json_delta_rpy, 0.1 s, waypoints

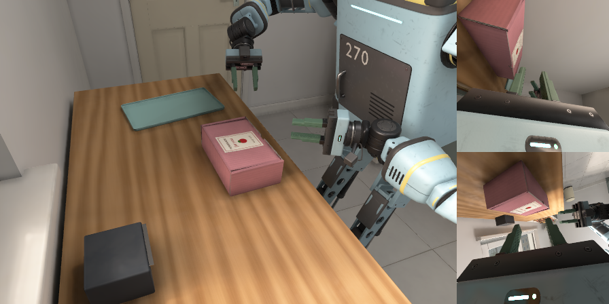R 368 -183 1025, 24 81 -53, -96 28 0, 50. L 318 43 997, 83 -55 -5, 4 -2 100, 30. Base. Camera 727 626 1434, -28 -75 -60, -94 35 1

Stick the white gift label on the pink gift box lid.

{"done": true}
